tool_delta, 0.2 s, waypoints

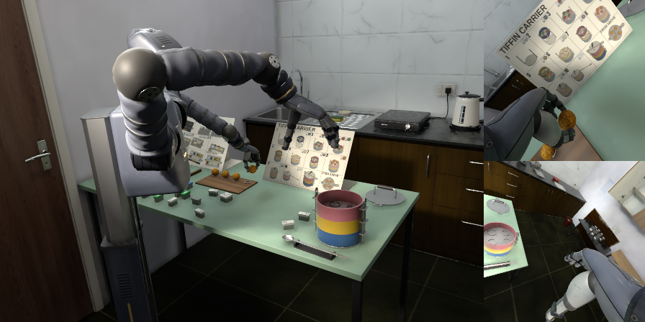R 148 300 946, 0 100 0, 100 0 7, 96, tips 15 -12 123, 21 106 124, 4 106 125, -13 107 122, -28 104 102. L 6 661 1761, 0 100 0, -80 0 -60, 21, tips 15 -21 124, 15 -72 125, 6 -44 69, -10 -41 61, -22 -40 55. Base. Camera 764, -2 33 94, 100 7 0

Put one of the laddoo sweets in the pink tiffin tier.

R500501500 L550506479499500505485t500495499i500505499m500500500r500500500l500500500 B500500500
